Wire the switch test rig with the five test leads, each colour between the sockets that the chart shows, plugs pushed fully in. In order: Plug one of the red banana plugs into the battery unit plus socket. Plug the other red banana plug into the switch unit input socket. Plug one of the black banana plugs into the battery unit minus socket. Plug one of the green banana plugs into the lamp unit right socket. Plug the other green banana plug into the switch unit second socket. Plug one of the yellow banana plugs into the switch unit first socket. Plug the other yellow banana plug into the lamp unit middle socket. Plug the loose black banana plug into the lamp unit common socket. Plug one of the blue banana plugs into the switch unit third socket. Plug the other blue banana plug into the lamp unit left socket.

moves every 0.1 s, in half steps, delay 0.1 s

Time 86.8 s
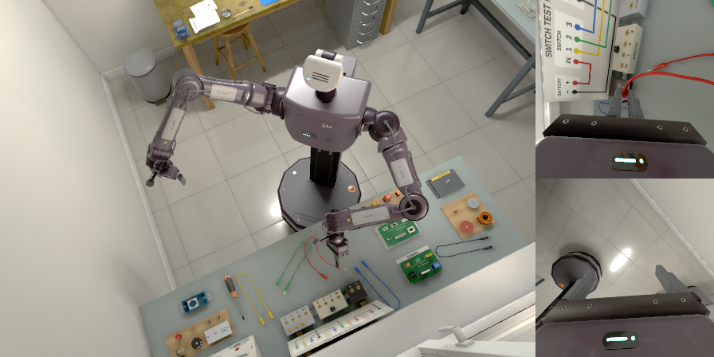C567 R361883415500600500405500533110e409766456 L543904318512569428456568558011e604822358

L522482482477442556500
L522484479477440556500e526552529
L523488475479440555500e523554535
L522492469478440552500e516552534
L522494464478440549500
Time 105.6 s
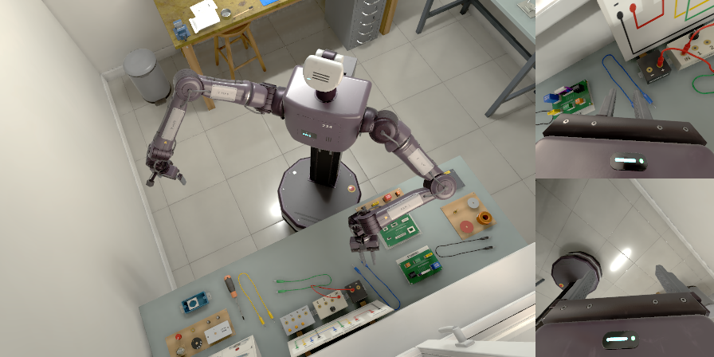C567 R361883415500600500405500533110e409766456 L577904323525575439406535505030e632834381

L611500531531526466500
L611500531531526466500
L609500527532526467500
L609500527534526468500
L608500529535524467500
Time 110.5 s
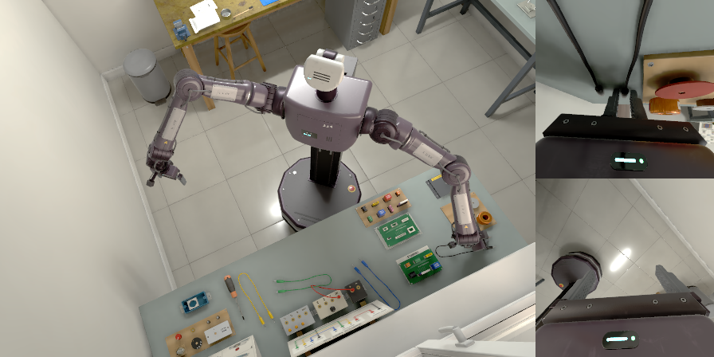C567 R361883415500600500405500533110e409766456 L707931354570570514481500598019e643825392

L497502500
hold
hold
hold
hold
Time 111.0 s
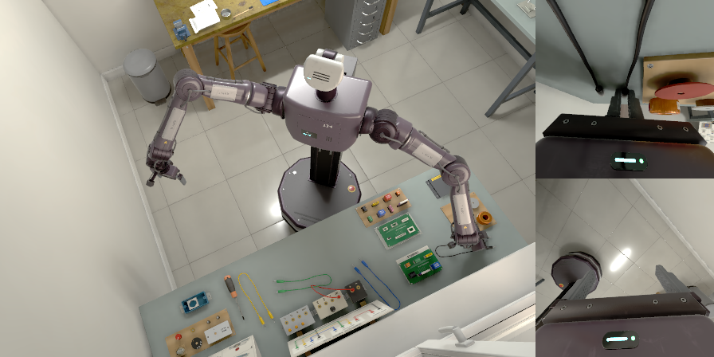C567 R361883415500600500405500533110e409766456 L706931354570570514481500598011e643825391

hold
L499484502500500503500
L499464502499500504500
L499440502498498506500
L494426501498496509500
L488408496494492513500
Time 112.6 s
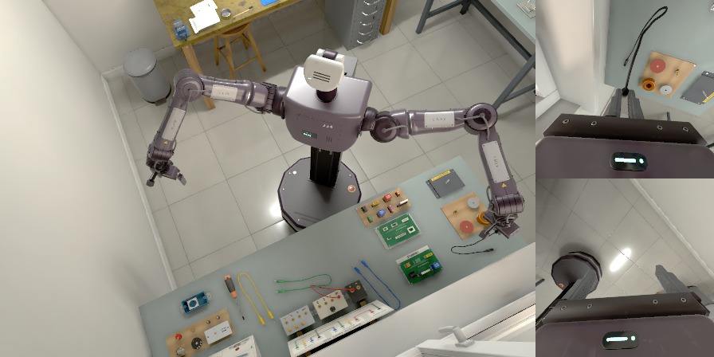C567 R361883415500600500405500533110e409766456 L691867346531595492446525580011e653783419

L480398489463474527500e490470559
L482398490461476525500e491482562
L484398492460478527500
L487400494460478527500
L488400496460480527500
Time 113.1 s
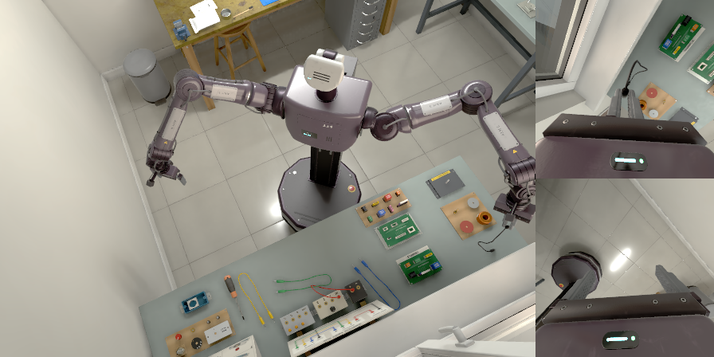C567 R361883415500600500405500533110e409766456 L685840343513592463423533554011e651778437

L489402494460484524500
L491408495462486521500
L491420495468490518500
L494434495476496514500
L495452496484498510500
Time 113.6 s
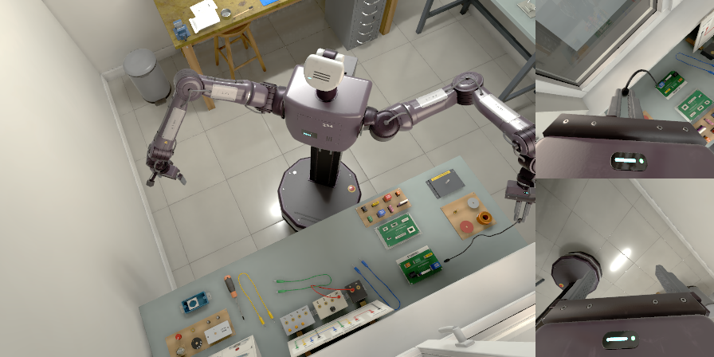C567 R361883415500600500405500533110e409767456 L683816341503576435410530532011e650784450

L498468499491500508500
L499482502
L500494503497500500500
hold
hold
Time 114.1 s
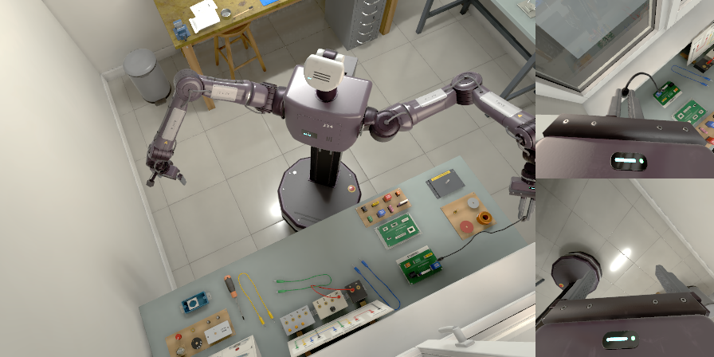C567 R361883415500600500405500533110e409767456 L682810340499572430409528530011e650785451

hold
hold
hold
hold
hold
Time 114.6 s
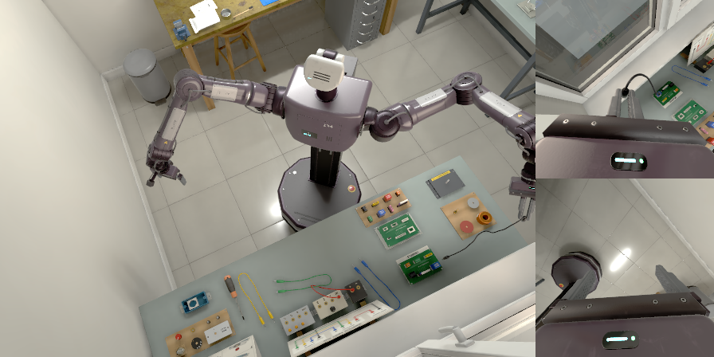C567 R361883415500600500405500533110e409766456 L682810340500572430409529530011e650785451

hold
hold
hold
hold
hold
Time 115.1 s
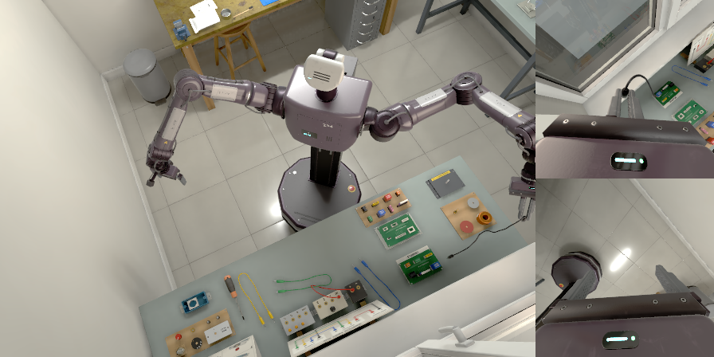C567 R361883415500600500405500533110e409767456 L682810340500572430409529530011e650785451

hold
hold
hold
hold
hold
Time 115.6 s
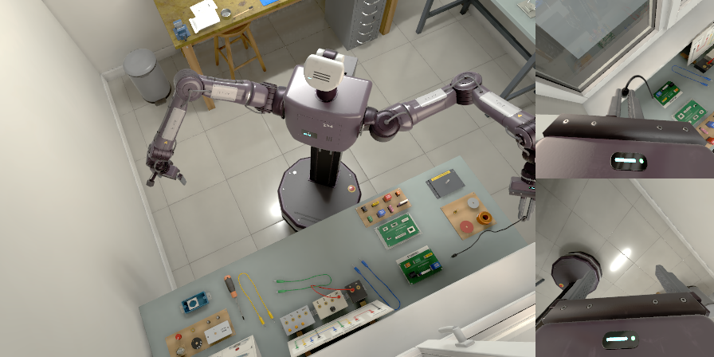C567 R361883415500600500405500533110e409767456 L682810340500572430409529530011e650785451

hold
hold
hold
hold
hold
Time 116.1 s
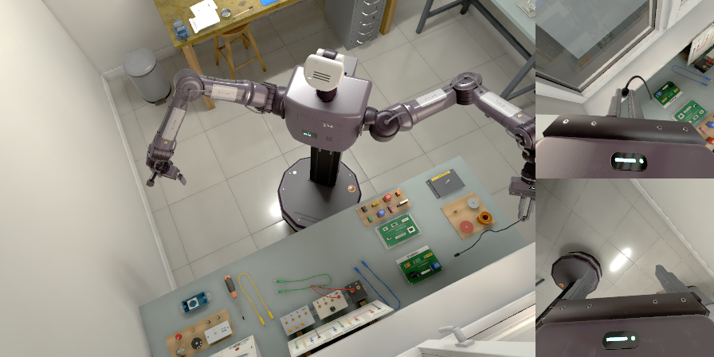C567 R361883415500600500405500533110e409767456 L682810340500572430409529530011e650785451

hold
hold
hold
hold
hold
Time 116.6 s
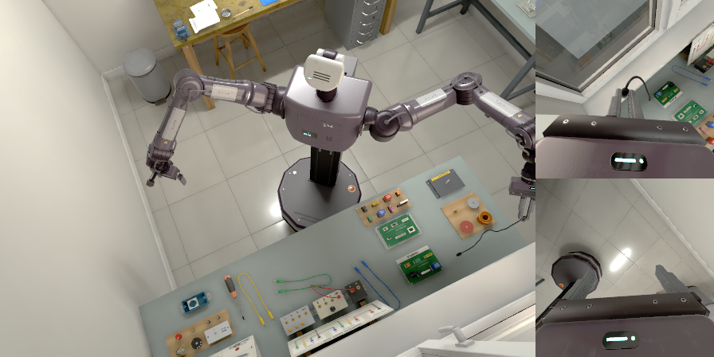C567 R361883415500600500405500533110e409767456 L682810340500572430409529530011e650785451

hold
hold
L483496502498502506500
L464496499494504511500
L442496502494508513500
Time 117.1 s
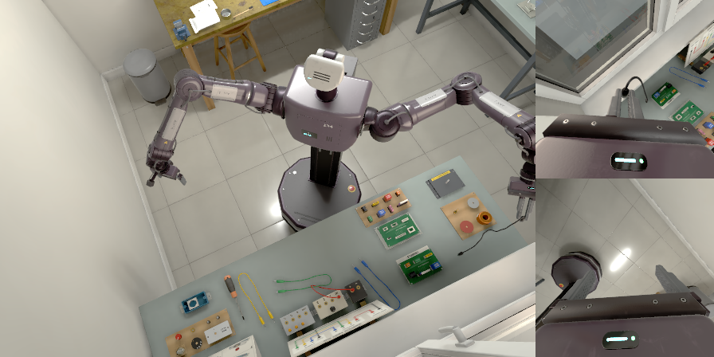C567 R361883415500600500405500533110e409767456 L680810340497571430408526531011e650786451

L421496502496514517500
L399498500496520520500
L383500501498524524500
L375500501500526523500
L372498502502528520500
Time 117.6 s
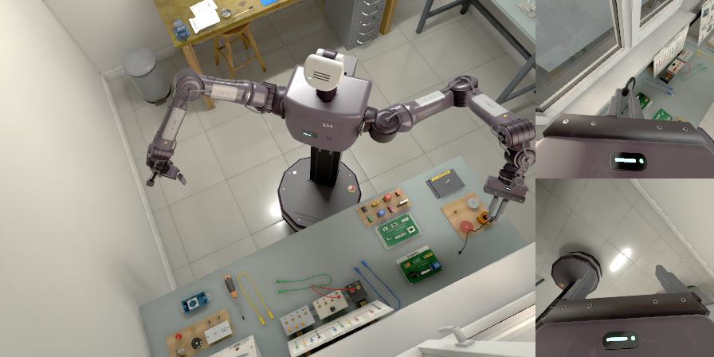C567 R361883415500600500405500533110e409767456 L654809340473566430411511544011e651793454

L369498502505530517500
L369498502506530512500e509506476
L372500502504530508500e506496479
L372500502503530505500
L372498502503530503500
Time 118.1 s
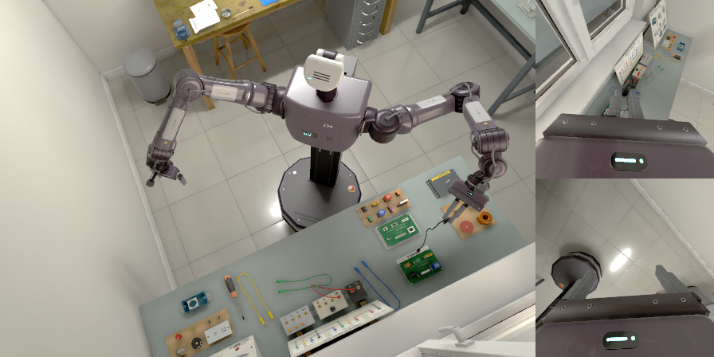C567 R361883415500600500405500533110e409767456 L619810340449565443426500567011e652797450

L372498502504530501500
L372500502503530500500
L373502500501528498500
L373502500498526499500
L374502503498524499500
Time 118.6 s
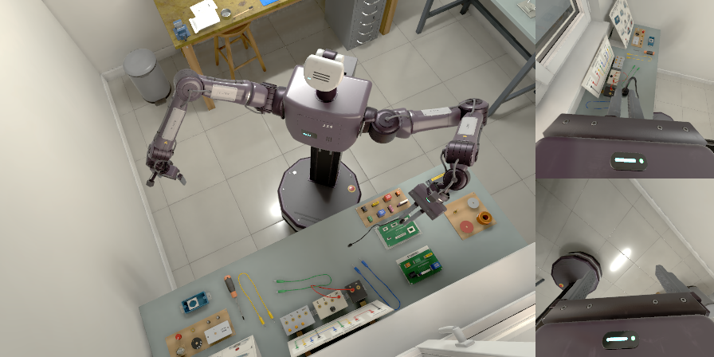C567 R361883415500600500405500533110e409767456 L583810340436566461446498584011e656797432

L374502503497520500500
L373504500496518502500
L373506500497514503500
L375508501498512506500
L375512501499508507500e450518387
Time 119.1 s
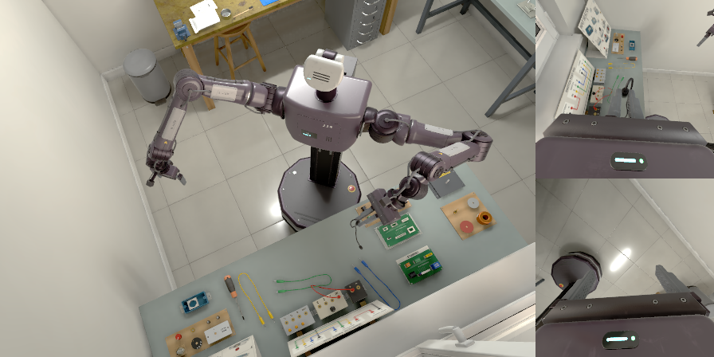C567 R361883415500600500405500533110e409766456 L548811340430565471462499592011e652799403

L377516503502502510500
L378520501505496509500
L381530501508492512500
L388542499511488509500
L401554495513484506500
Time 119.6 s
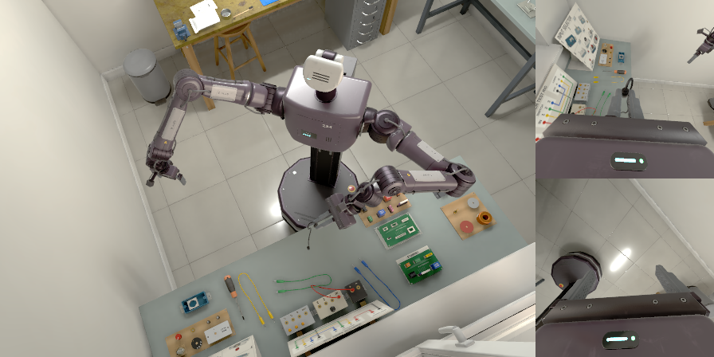C567 R361883415500600500405500533110e409766456 L513818340425561474461491592011e635804374

L437570492514478501500
L476580488514474496500
L515588481512468489500
L543594476511462486500e496510499
L559594468510458485500e503502503
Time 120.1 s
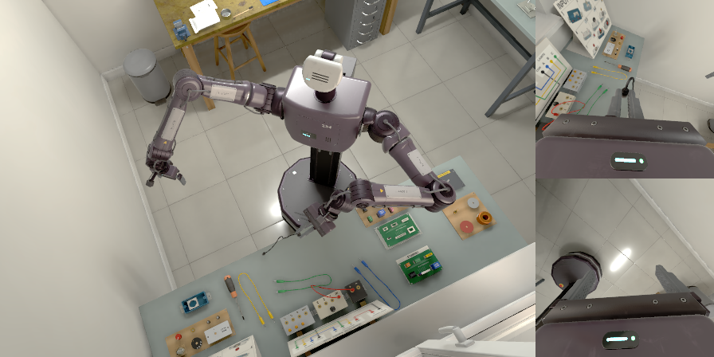C567 R361883415500600500405500533110e409766456 L503839337435567465440483578011e620811363

L569590463507454485500e503506503
L571588460504454485500
L574584460503454487500
L580580459502452488500
L584576457500452490500
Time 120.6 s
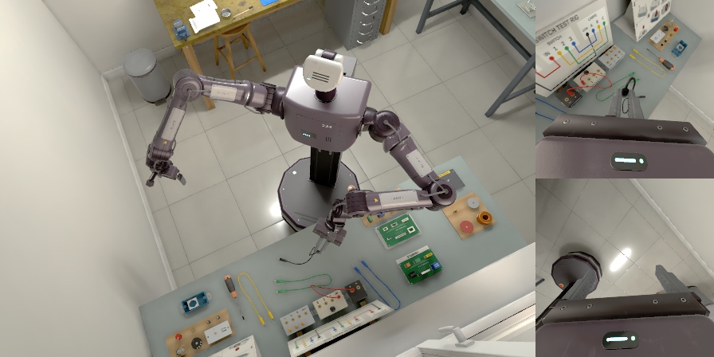C567 R361883415500600500405500533110e409766456 L521864326464576447411489544011e621814364

L587572460499452492500
L590568460496452492500
L592562456494452492500
L593558455492452494500
L591546448488454496500
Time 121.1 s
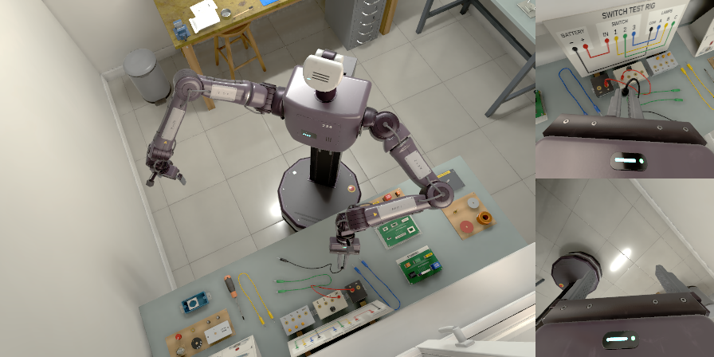C567 R361883415500600500405500533110e409766456 L545883313497576435400497500011e622820366

L585538443487456497500
L569542447490460497500
L548554459491468498500e474534500
L525572479494476498500e478552508
L508582496497484497500e479558514
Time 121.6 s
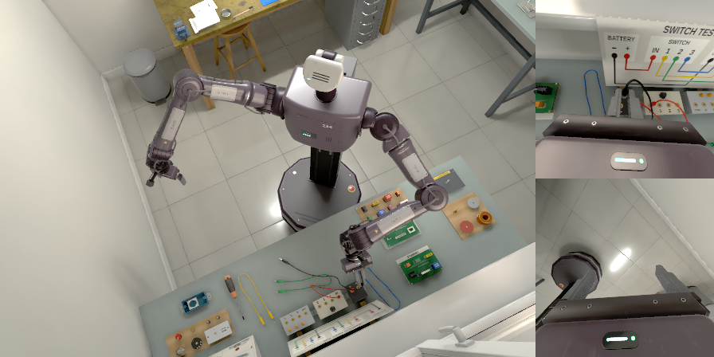C567 R361883415500600500405500533110e409766456 L563897300524570432407498464011e620827367

L500570510498492499500e484542513
L496552515498498499500e490526510
L494538513500500500500
L496528512
L498512506500500500500
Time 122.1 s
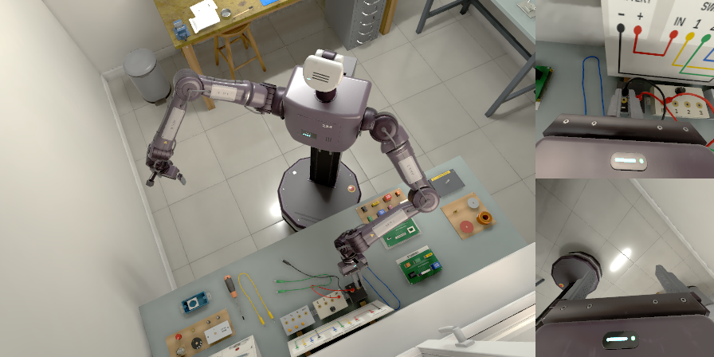C567 R361883415500600500405500533110e409766456 L563913302530569434409500459011e617837370

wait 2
L500500503
L502500501502500501500
L503506497504500501500
L504510495506500502500
L503510497
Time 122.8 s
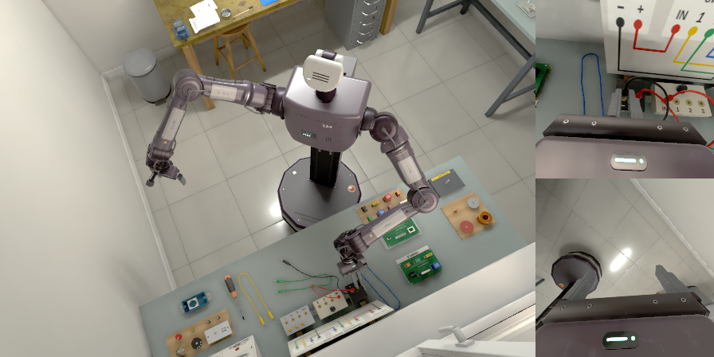C567 R361883415500600500405500533110e409766456 L562914302530570435409500458011e616838370

L503508500
L502508501
L502508501
L502510501
L502510501
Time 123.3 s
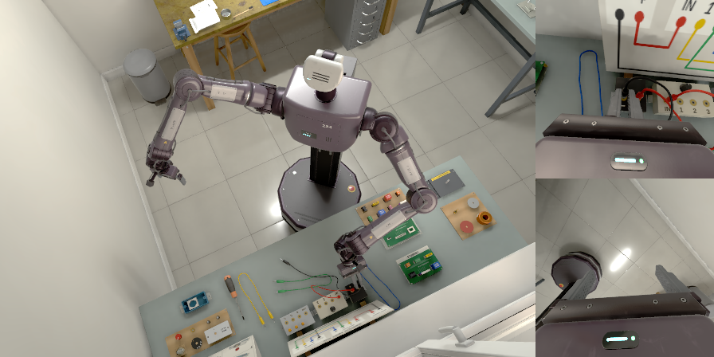C567 R361883415500600500405500533110e409766456 L563917301530571436409500458011e615838370

L502508501
hold
hold
hold
L502502501
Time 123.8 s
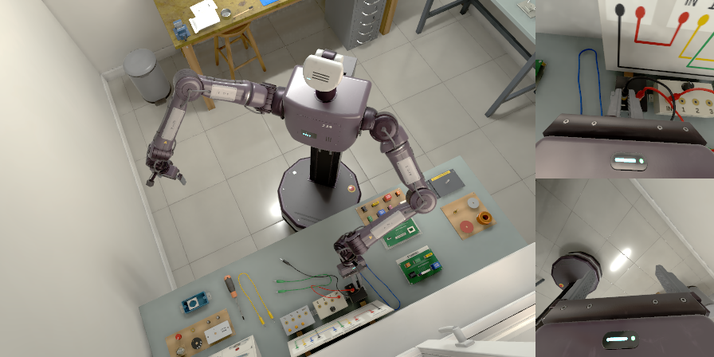C567 R361883415500600500405500533110e409766456 L563919301530571436409500458011e615838370

L500506503498500499500
L500514503496500499500
L500520503
L500526503
L502528501
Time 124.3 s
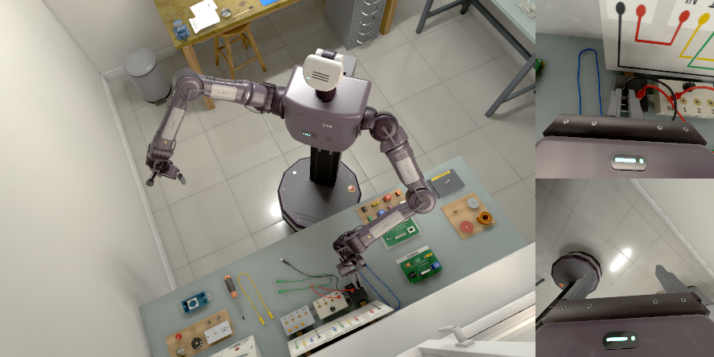C567 R361883415500600500405500533110e409766456 L563920301531568434409500458011e614838369

L502530501
L502522501
L502520501
L502512501
L502506501
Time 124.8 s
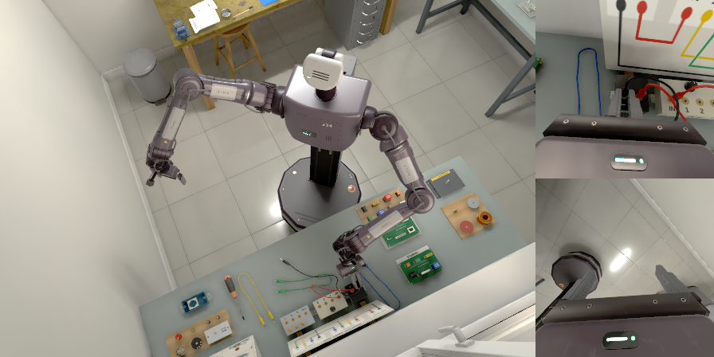C567 R361883415500600500405500533110e409766456 L563921301531568433409500458011e613838369

L500502503
L500498503
hold
hold
L500498503500500500510
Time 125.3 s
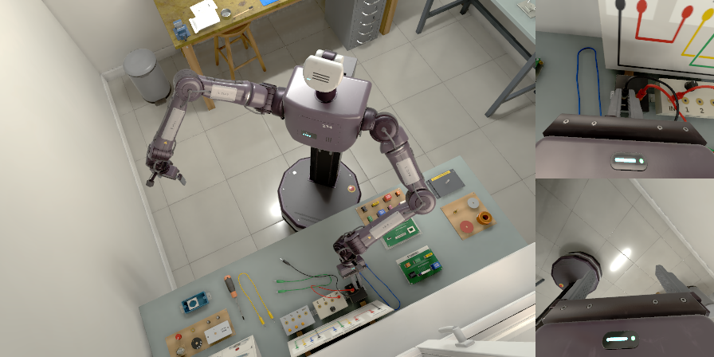C567 R361883415500600500405500533110e409766456 L563921301530569434409500458011e614838369

L500498503500500500508
hold
hold
hold
hold
L500498503
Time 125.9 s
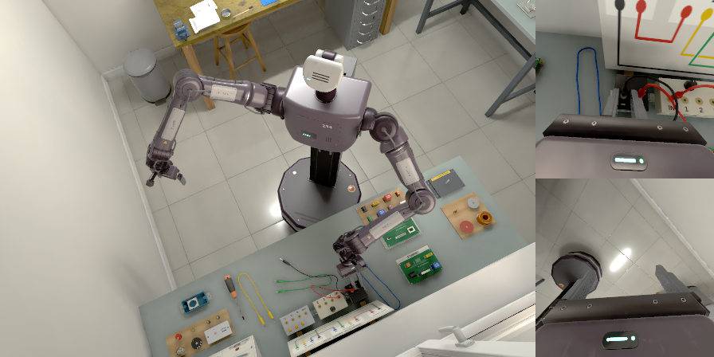C567 R361883415500600500405500533110e409766456 L562921301530569434409500458019e614838369

L495488516
L486476533500500500511
L481466549501502498500e510530526
L477458556504508495500e511538534
L484462549513532484500
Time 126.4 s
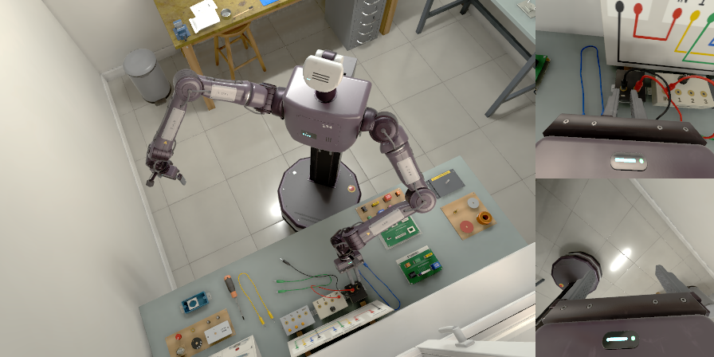C567 R361883415500600500405500533110e409766456 L559916308530569434409501459019e616842373

L491470534520556472500
L497478523525570463500
L498482519527574460500
L499482517524574461500
L500482516523574462500
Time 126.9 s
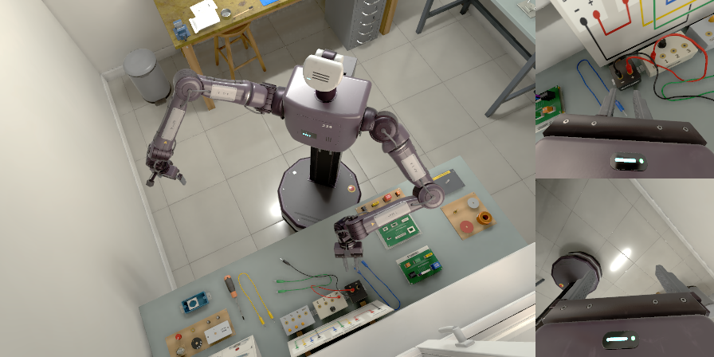C567 R361883415500600500405500533110e409766456 L556908317515575436405529511030e622836373

L504484514520576462500e523448493
L510486513519578464500
L516488513517580467500
L520490511514580467500
L521494509508582468500
